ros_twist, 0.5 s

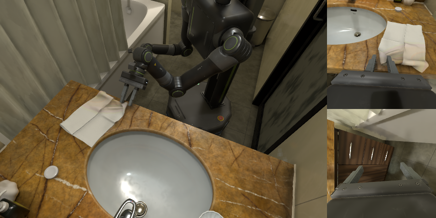R 493 -150 569, 67 47 -57, -19 -63 -75, 110. L 605 235 829, 57 56 -60, 70 -71 -1, 30. Camera 679 778 1527, -25 -53 -81, -93 37 4

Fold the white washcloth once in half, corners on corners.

right_twist: {linear: {x: 0.000, y: 0.000, z: 0.000}, angular: {x: 0.00, y: 0.00, z: 0.00}}
right_gripper: {position: 0.110}
left_twist: {linear: {x: 0.039, y: -0.054, z: 0.096}, angular: {x: 0.00, y: 0.00, z: -0.06}}
left_gripper: {position: 0.018}
